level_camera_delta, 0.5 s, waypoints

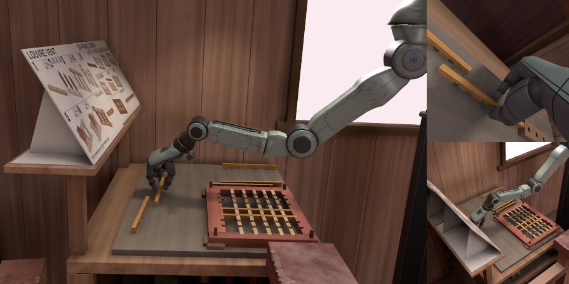R -166 543 1415, -3 98 21, -100 -4 6, 8, tips 19 37 149, 21 76 151, 8 53 89, -13 48 80. Base. Camera 592, 1 26 97, 100 -5 0

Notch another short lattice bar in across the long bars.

R500510500500500500497t500503500i500496500m500500499r500500500 B500500500
